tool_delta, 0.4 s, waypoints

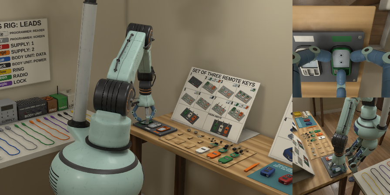R 5 756 2004, 0 100 0, -22 0 97, 36, tips 0 -27 132, 22 13 133, -23 13 133. Base. Camera 770, 0 30 95, 100 -2 0

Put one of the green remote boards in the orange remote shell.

R500500498500500500504t500498500i502501499m498500500 B500500500
